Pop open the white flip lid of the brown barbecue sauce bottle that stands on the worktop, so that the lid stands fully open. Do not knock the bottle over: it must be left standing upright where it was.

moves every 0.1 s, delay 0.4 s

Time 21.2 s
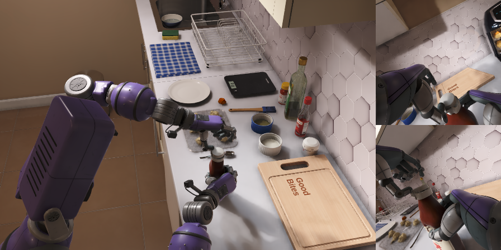C540 R528745475489542590595476522042t515514624i521572625m504570625r487565622e488752358 L530718479545589491411544490033t516486608i515420610m506456574r490460566e417686508

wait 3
Lt503505502
hold
Lt502505501
Lt502505501
hold
Lt502505501
hold
hold
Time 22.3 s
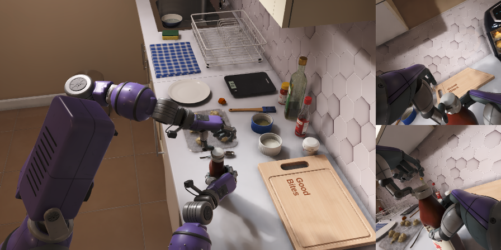C540 R528745475489542590595476522042t515514624i521571625m504570625r487565622e488752358 L530718479545589491411544490034t516487609i515420610m506456574r490460566e417686508

Lt502505501
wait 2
Lt502505501
Lt502506501
hold
Lt503506500
Lt503506500
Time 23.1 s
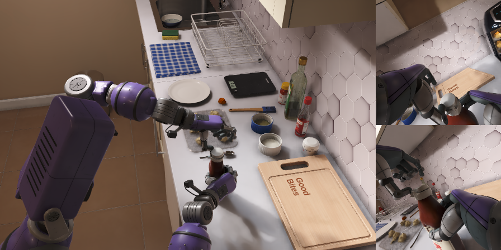C540 R528745475489542590595476522042t514513624i521571625m504570625r487565622e488752358 L530718479545589491411544490035t516489609i515420610m506456574r490460566e417686508

Lt503507500
hold
Lt502506500
Lt501504500
Lt501502500
Lt502502500
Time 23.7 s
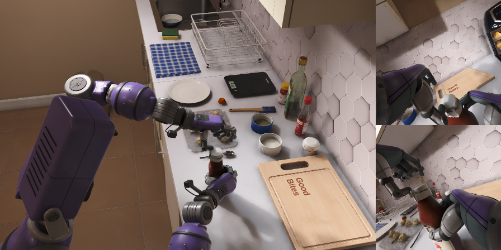C540 R528745475489542590595476522043t514513624i521571625m504570625r487565622e488752358 L530718479545589491411544490037t516490609i515420610m506456574r490460566e417686508

hold
Lt502504500
Lt502505501
Lt502506501
Lt502506501
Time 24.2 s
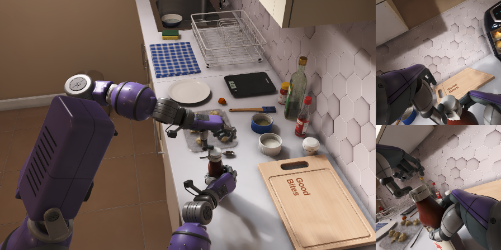C540 R527745475489542590595476522043t514513624i521571625m504570625r487565622e488752358 L530718479545589491411544490034t515488609i515420610m506456574r490460566e417686508

hold
Lt502507501
Lt502505501
Lt503506501
hold
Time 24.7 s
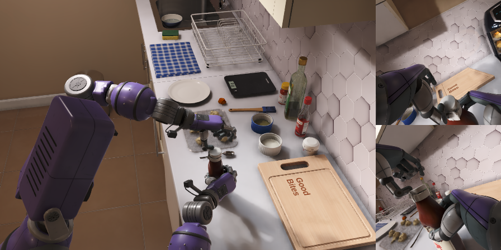C540 R528745475489542590595476522043t514513624i521571625m504570625r487565622e488752358 L530718479545589491411544490034t515488609i515420610m506456574r490460566e417686508

Lt504507501
Lt503507500
hold
Lt503507500
hold
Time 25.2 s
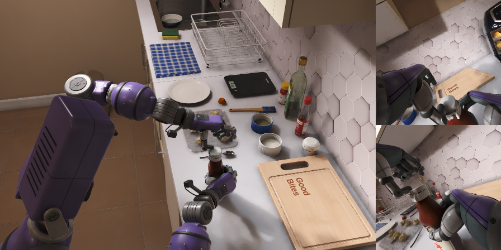C540 R528745475489542590595476522043t514513624i521571625m504570626r487565622e488752358 L530718479545589491411544490035t515488609i515420610m506456574r490460566e417686508

hold
hold
hold
hold
hold
